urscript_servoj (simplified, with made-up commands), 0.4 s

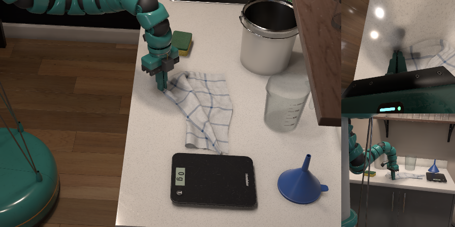R joints 90 11 -31 21 -60 -38 8, 347 -684 924, 0 -12 -99, 100 -3 0, 2. Torso joints 762. Camera -555 -1633 2078, 51 51 -70, 73 -68 4
servoj([1.5790, 0.1943, -0.5470, 0.3625, -1.0474, -0.6563, 0.1414])
rq_move(250)
set_torso([0.762])

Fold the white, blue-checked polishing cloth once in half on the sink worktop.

servoj([1.5781, 0.1943, -0.5468, 0.3582, -1.0408, -0.6537, 0.1584])
rq_move(251)
